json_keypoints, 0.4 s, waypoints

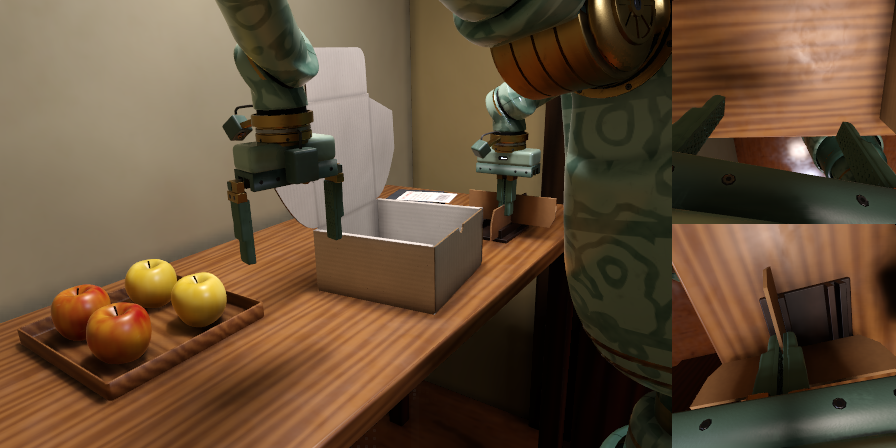R 448 -186 61, 1 0 -100, 97 24 1, 2. L 338 370 157, 0 0 -100, 0 -100 0, 110. Base. Camera -177 661 352, 79 -54 -29, -58 -81 -6
{"right": {"points": [446.2, -185.9, 180.8, 437.2, -188.2, 60.6, 458.3, -183.0, 60.9]}, "left": {"points": [337.8, 369.5, 277.2, 337.9, 304.6, 157.2, 337.9, 434.6, 157.2]}, "base": [0.0, 0.0, 0.000]}

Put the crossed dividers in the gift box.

{"right": {"points": [445.8, -184.5, 227.0, 437.6, -186.6, 106.9, 457.0, -181.8, 107.2]}, "left": {"points": [337.6, 369.6, 277.3, 337.7, 304.6, 157.3, 337.8, 434.6, 157.3]}, "base": [0.0, 0.2, 0.000]}
